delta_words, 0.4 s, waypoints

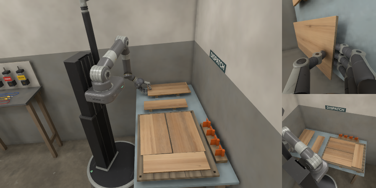R -10 991 1641, 71 71 1, -71 71 0, 17, tips 0 -21 176, 30 19 178, 0 19 179, -30 19 179. Base. Camera 1041, -5 53 84, 100 9 0

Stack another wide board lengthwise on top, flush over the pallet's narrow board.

R right 0 close 17t500527488i500485495m500484494r500483494 B500500500
